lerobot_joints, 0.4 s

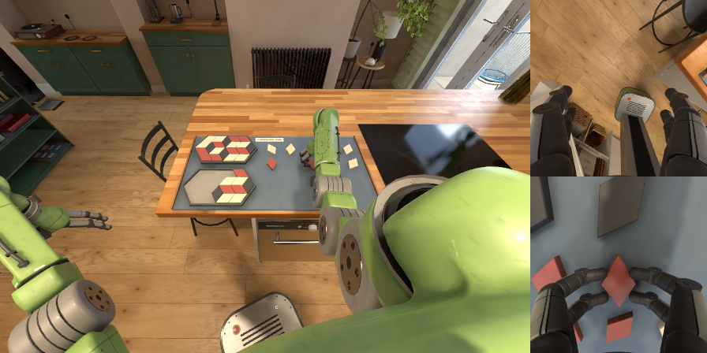R joints 32 36 13 53 135 128 36, 556 -488 15, 0 1 -100, 39 92 1, 26, tips 19 -21 131, 18 21 131, -18 21 131, -18 -22 131. L joints 23 0 83 33 67 -156 151, 508 381 153, 0 0 -100, 29 -96 0, 126, tips 18 74 147, 18 -74 147, -18 -74 147, -18 74 147. Torso joints 801. Base. Head -25 53. Camera 102 -31 710, 55 -25 -80, -42 -91 0
{"right_j1.pos": 31.7, "right_j2.pos": 36.0, "right_j3.pos": 13.4, "right_j4.pos": 52.7, "right_j5.pos": 134.6, "right_j6.pos": 128.0, "right_j7.pos": 35.8, "right_grip.pos": 21, "right_thumb_x.pos": 18.6, "right_thumb_y.pos": -21.1, "right_thumb_z.pos": 131.2, "right_index_x.pos": 18.4, "right_index_y.pos": 20.8, "right_index_z.pos": 130.9, "right_middle_x.pos": -18.4, "right_middle_y.pos": 21.4, "right_middle_z.pos": 131.0, "right_ring_x.pos": -18.4, "right_ring_y.pos": -21.6, "right_ring_z.pos": 130.7, "left_j1.pos": 23.4, "left_j2.pos": 0.3, "left_j3.pos": 82.8, "left_j4.pos": 32.8, "left_j5.pos": 67.2, "left_j6.pos": -156.2, "left_j7.pos": 150.8, "left_grip.pos": 100, "left_thumb_x.pos": 18.4, "left_thumb_y.pos": 74.0, "left_thumb_z.pos": 146.6, "left_index_x.pos": 18.4, "left_index_y.pos": -74.1, "left_index_z.pos": 146.5, "left_middle_x.pos": -18.4, "left_middle_y.pos": -74.1, "left_middle_z.pos": 146.5, "left_ring_x.pos": -18.4, "left_ring_y.pos": 74.1, "left_ring_z.pos": 146.5, "t1.pos": 801.1, "forward.pos": 0.0, "left.pos": 0.0, "turn_left.pos": 0.0, "pan.pos": -24.7, "tilt.pos": 52.6}

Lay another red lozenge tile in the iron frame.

{"right_j1.pos": 31.7, "right_j2.pos": 35.7, "right_j3.pos": 15.0, "right_j4.pos": 53.0, "right_j5.pos": 132.9, "right_j6.pos": 130.6, "right_j7.pos": 34.1, "right_grip.pos": 9, "right_thumb_x.pos": 18.6, "right_thumb_y.pos": -19.1, "right_thumb_z.pos": 129.2, "right_index_x.pos": 18.4, "right_index_y.pos": 12.8, "right_index_z.pos": 127.9, "right_middle_x.pos": -18.4, "right_middle_y.pos": 13.4, "right_middle_z.pos": 128.0, "right_ring_x.pos": -18.4, "right_ring_y.pos": -14.7, "right_ring_z.pos": 127.8, "left_j1.pos": 23.4, "left_j2.pos": 0.3, "left_j3.pos": 82.9, "left_j4.pos": 32.8, "left_j5.pos": 67.2, "left_j6.pos": -156.2, "left_j7.pos": 150.8, "left_grip.pos": 100, "left_thumb_x.pos": 18.4, "left_thumb_y.pos": 74.0, "left_thumb_z.pos": 146.6, "left_index_x.pos": 18.4, "left_index_y.pos": -74.1, "left_index_z.pos": 146.5, "left_middle_x.pos": -18.4, "left_middle_y.pos": -74.1, "left_middle_z.pos": 146.5, "left_ring_x.pos": -18.4, "left_ring_y.pos": 74.1, "left_ring_z.pos": 146.5, "t1.pos": 801.1, "forward.pos": 0.1, "left.pos": 0.1, "turn_left.pos": 0.0, "pan.pos": -24.7, "tilt.pos": 52.6}
